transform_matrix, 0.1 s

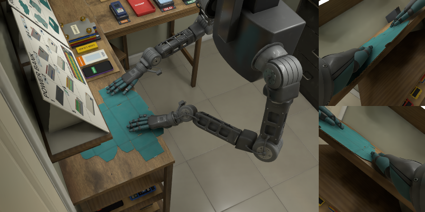R 434 -276 751, 36 6 -93, 92 16 36, 32, tips 55 103 75, 26 145 95, 4 155 99, -18 146 96. L 426 -20 751, 34 -13 -93, -87 34 -36, 31, tips 55 -104 74, 27 -145 95, 5 -155 99, -17 -146 96. Base. Camera 769 797 2110, -26 -54 -80, -90 43 0
right matrix: -0.174 0.918 0.357 0.434 0.985 0.162 0.062 -0.276 -0.001 0.363 -0.932 0.751; gripper: 0.032; thumb: 0.055 0.103 0.075; index: 0.026 0.145 0.095; middle: 0.004 0.155 0.099; ring: -0.018 0.146 0.096
left matrix: -0.367 -0.866 0.341 0.426 -0.930 0.344 -0.128 -0.020 -0.006 -0.364 -0.931 0.751; gripper: 0.031; thumb: 0.055 -0.104 0.074; index: 0.027 -0.145 0.095; middle: 0.005 -0.155 0.099; ring: -0.017 -0.146 0.096
base: 0.000 0.000 0.000

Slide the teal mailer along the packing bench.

right matrix: -0.197 0.919 0.341 0.434 0.980 0.186 0.065 -0.253 -0.004 0.347 -0.938 0.748; gripper: 0.030; index: 0.027 0.143 0.097; middle: 0.004 0.153 0.103; ring: -0.017 0.145 0.097
left matrix: -0.337 -0.883 0.326 0.419 -0.941 0.317 -0.115 0.003 -0.002 -0.346 -0.938 0.749; gripper: 0.029; index: 0.027 -0.143 0.097; middle: 0.005 -0.152 0.103; ring: -0.018 -0.145 0.097
